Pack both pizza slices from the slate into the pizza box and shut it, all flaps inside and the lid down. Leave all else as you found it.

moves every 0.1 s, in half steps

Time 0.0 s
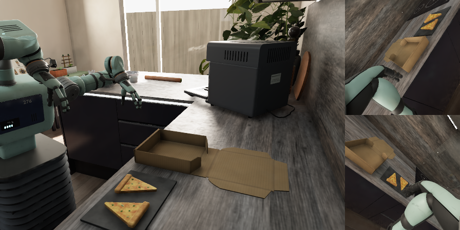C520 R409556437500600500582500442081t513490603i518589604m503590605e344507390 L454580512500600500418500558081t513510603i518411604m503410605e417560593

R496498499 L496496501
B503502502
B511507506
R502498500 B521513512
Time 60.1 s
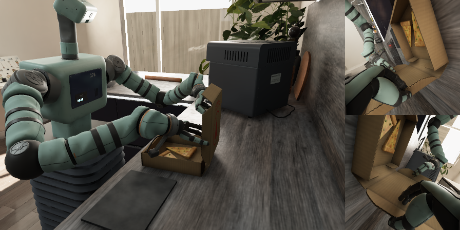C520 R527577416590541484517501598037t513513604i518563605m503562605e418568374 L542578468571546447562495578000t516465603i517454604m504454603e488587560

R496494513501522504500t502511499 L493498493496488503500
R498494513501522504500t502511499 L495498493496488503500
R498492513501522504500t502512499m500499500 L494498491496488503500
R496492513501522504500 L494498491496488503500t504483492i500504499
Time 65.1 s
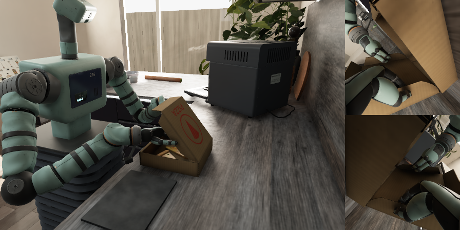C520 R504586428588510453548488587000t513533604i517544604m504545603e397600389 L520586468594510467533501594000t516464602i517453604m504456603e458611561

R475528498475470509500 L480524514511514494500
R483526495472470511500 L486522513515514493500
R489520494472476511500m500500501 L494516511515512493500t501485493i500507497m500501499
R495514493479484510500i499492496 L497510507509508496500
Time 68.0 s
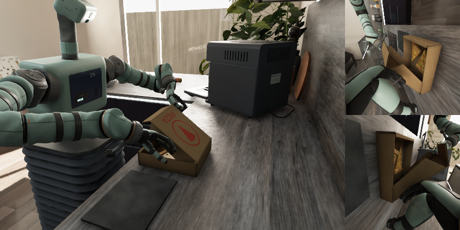C520 R501587409569567473535501594046t513509605i517568605m504568605e399543362 L513575492566572476533502594046t513490604i518431606m504432605e481574591

R598464490519508549500e622448534 L503420483521484557500
R590476522518504543500e620482545 L496430476514478554500
R581490554516500534500e614502554 L486444470509470547500
R572504572513500526500 L481460463501462540500
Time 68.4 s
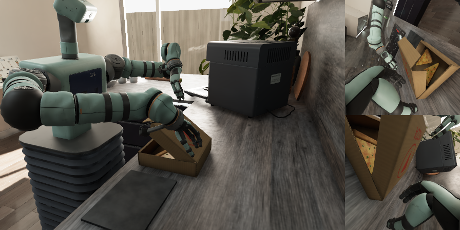C520 R519584413547586480537501593046t513509605i517568605m504568605e425536372 L512563488539592492516501599046t513490604i518431606m504432605e496551580

R566510581510500521500 L476472458496452535500
R564514584510500521500 L471482453496448533500
R562518582510502521500 L466488449494448532500
R550534570507502517500 L466492447494448532500
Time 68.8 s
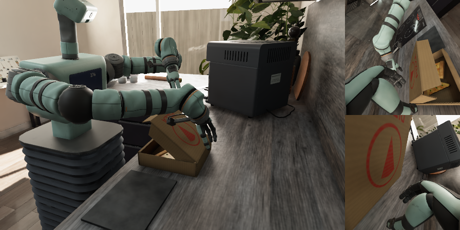C520 R535589433529595487537501593046t513509605i517568605m504568605e445540389 L505559476512599500472503596046t513490604i518431606m504432605e502541569

R532558551506500511500 L466492447494446532500e515472438
R514564530 L465492445494446532500e511470437
R500554512502502502500 L464492446496448531500e507466440
R494532503 L465500452496450531500e504474444
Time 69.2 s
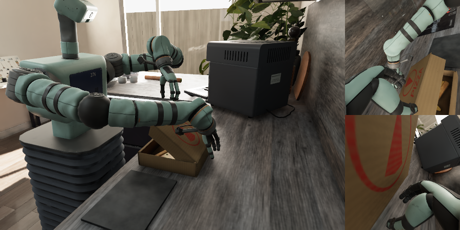C520 R538602438525596489537501593046t513509605i517568605m504568605e451548400 L497559464488599497436495577046t513490604i518431606m504432605e504533555

R494512503 L470512459495454527500e501486453
R496500503 L481524473497468519500e502504467
L490534488
L495528497498498502500
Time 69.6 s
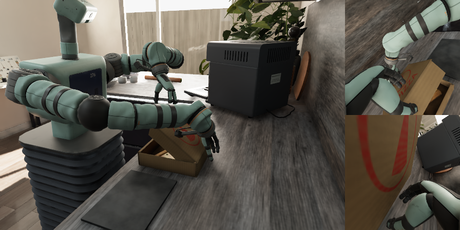C520 R538603438525596489537501593046t513509605i517568605m504568605e451549400 L493565458478597492424487563046t513490604i518431606m504432605e505533548

L498508500
hold
hold
hold
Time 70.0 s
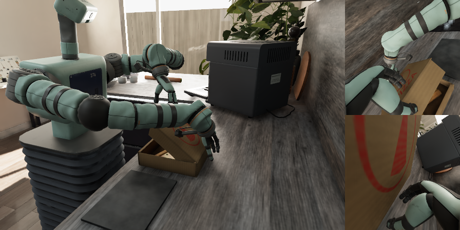C520 R538603438525596489537501593046t513509605i517568605m504568605e451549399 L493566458478597492424488563046t513490604i518431606m504432605e505534548

hold
L500498500
hold
L500498500
L498498500
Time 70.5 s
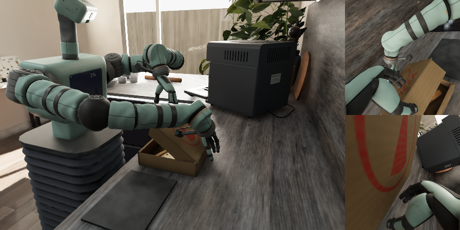C520 R538603438525596489537501593046t513509605i517568605m504568605e451549399 L494566458478597492424488563046t513490604i518431606m504432605e505534548

hold
hold
R492498501 L492512501497498494500
R482498503 L486534503496498489500
R479496506 L481544506493500483500
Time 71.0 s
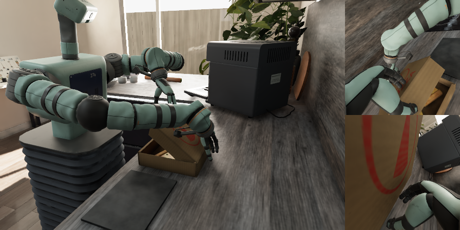C520 R537603438525596489537501593046t513509605i517568605m504568605e450549398 L493568458481598490423491563046t513490604i518431606m504432605e505536548

R483496505500498498500 L477542508490500477500
R489498504 L477540508489498476500
L483538507489498476500
L489538504487500476500m500500501
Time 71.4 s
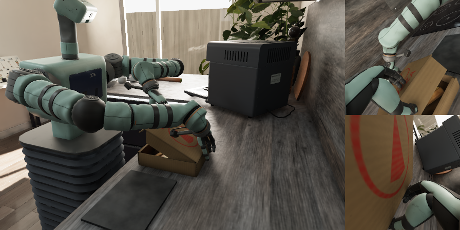C520 R534603439526596489537500593046t513509605i517569605m504568605e449549396 L489579460500598482423512562047t513490604i518431606m504431605e505544549

Ri501500500 L494538501487500476500
L498536500488500478500
R496496501500500500500 L502530498490500481500
L506526497493498485500t500497501m499500500
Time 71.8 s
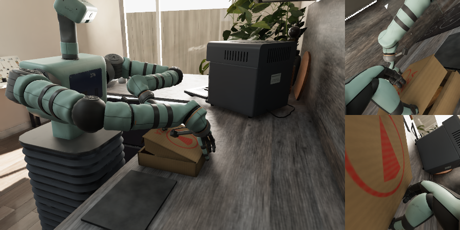C520 R534603439526596489537500593046t513509605i517569605m504568605e449549396 L489587459516595473426530561049t513493604i518431606m504431606e504555549

R498498500i501500500 L508522497494498487500
L504520499496500491500t500495501
L496518501498502490500t500494500i500502500m500502500
L496512501499500492500t500490499i500505499m501503499
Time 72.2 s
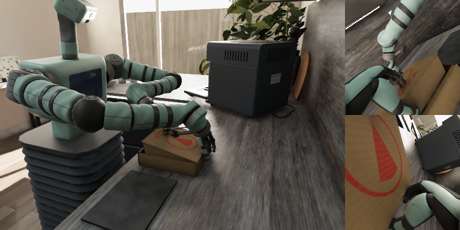C520 R534603439526596489537500593046t513509605i517569605m504568605e449549396 L490592459524592470429538559049t513493605i518432606m503431606e502560550

Ri501500500 L498504500t500492499
hold
Li500502500
hold
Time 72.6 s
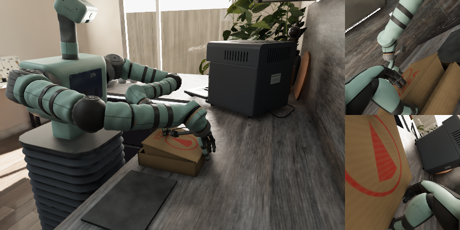C520 R534603439526596489537500593046t513509605i518568605m504568605e449549396 L490593459526592470429539559046t513491604i518434605m504432605e502561549

L494500501507500505500
L490504500516502511500t500494500i500501500
L490506500522502518500t500496500i500501500m500502500
L492504499527502524500t499498500
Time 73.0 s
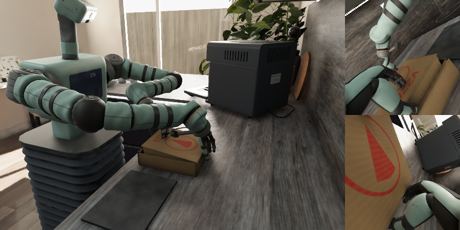C520 R534603439526596489537500593046t513509605i518568605m504568605e449549396 L489594459518596479427527563045t514490605i518434605m504431605e503559547

L494504499529502525500t499497500m500503500
L496502499529500525500t499499500i500499500m500501500
L496504499527500525500t500501500i500497500m500499500
L498504498524500522500t500502500
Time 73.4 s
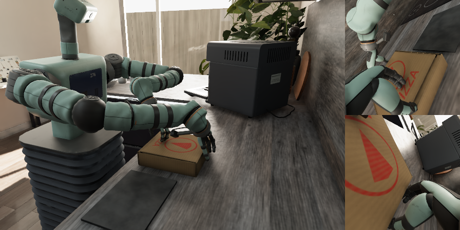C520 R534603439526596489537500593047t513509605i518569605m504568605e449549396 L488596460496600503425495566044t513488605i518432605m504432605e504552542

L498502498517500513500
hold
hold
R506480497t500498500i500503500m500503500 L498480500t500502500i500498500m500499500
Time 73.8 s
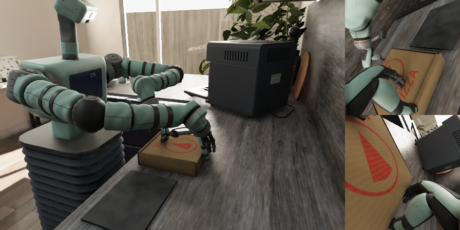C520 R535603439526596489537500593047t513509605i518569605m504569605e449549396 L487596460492599508425489565046t513490605i518431605m504431605e504550540

R511462496t500493500i500509499m500508500 L498460502t500507500i500491500m500493500
R508438499t500489500i500512500m500512500 L501444514t500512500i500488500m500488500
R497422496 L503434530
R477424484 L508440553
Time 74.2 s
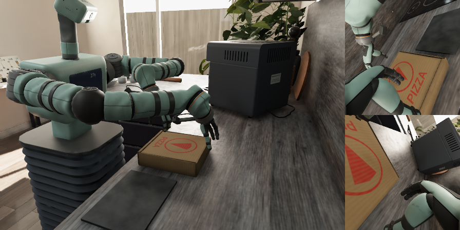C520 R536589437526596489537500593068t513499605i518581605m504580606e450543396 L488584464493599508425489565068t513500605i518420605m504420605e505541543

R456434470 L513454571i500499500
R441452456e451468442 L513462573
R433468445 L512468567
R430476440 L509476551
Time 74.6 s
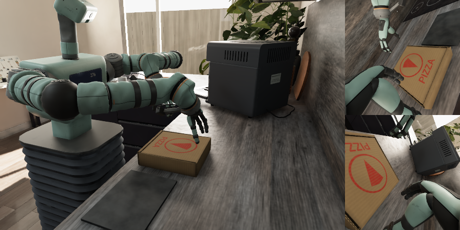C520 R523579427527596489537500593070t513498605i518581605m504581605e439535383 L491576480493599507425490565070t513502605i518419605m504419605e504535560

R430478440 L506482533e492498536
R435478443 L501490516
R440480450 L499496506
R454484462
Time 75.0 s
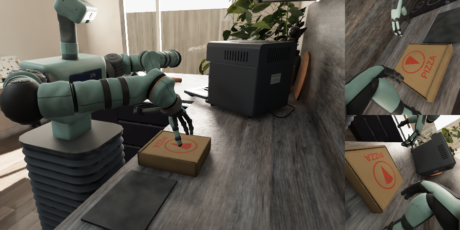C520 R510575415527596489537500593070t513498605i518581605m504581605e425533372 L492575483492599508425489565070t513502605i518419605m504419605e502534565

R469490473
R484494489
R494496499
hold
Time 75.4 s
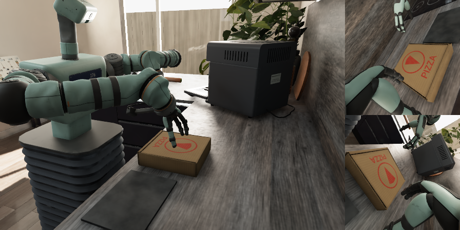C520 R507574412526596489537500593070t513498605i518581605m504581605e421532370 L492575483492599508425489565070t513502605i518419605m504419605e502534565

hold
R498498500
hold
hold
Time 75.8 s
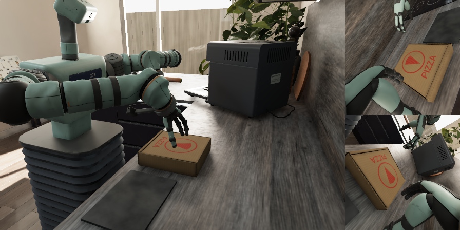C520 R507575412526596489537500593070t513498605i518581605m504581605e421532370 L492575483492599508425489565070t513502605i518419605m504419605e502534565

hold
hold
hold
hold
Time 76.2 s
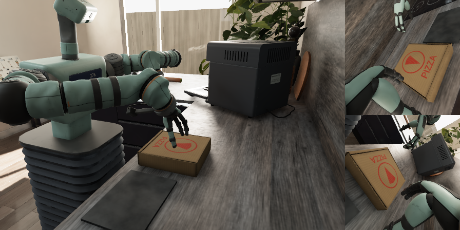C520 R507575412526596489537500593070t513498605i518581605m504581605e421532370 L492575483492599508425489565070t513502605i518419605m504419605e502534565

done
